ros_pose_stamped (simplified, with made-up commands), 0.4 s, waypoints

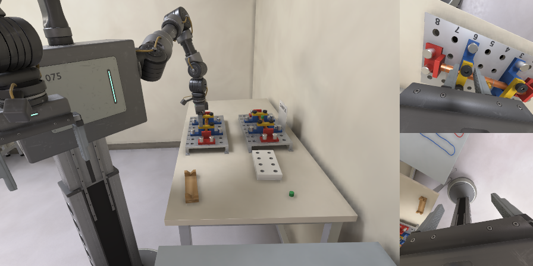R 352 -160 390, 0 0 -100, 0 -100 0, 110. L -43 592 112, 0 0 -100, -77 64 0, 34. Camera 801 -205 611, -66 61 -43, 70 71 -6
right_pose: {position: {x: 0.3521, y: -0.1596, z: 0.3897}, orientation: {x: 1.000, y: -0.002, z: -0.001, w: 0.002}}
right_gripper: {position: 0.1100}
left_pose: {position: {x: -0.0429, y: 0.5919, z: 0.1119}, orientation: {x: -0.427, y: 0.904, z: 0.001, w: 0.001}}
left_gripper: {position: 0.0338}

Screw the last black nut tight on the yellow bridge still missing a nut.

right_pose: {position: {x: 0.3530, y: -0.1599, z: 0.3897}, orientation: {x: 1.000, y: -0.002, z: -0.001, w: 0.002}}
left_pose: {position: {x: -0.0435, y: 0.5921, z: 0.1121}, orientation: {x: -0.161, y: 0.987, z: 0.000, w: 0.002}}
left_gripper: {position: 0.0000}
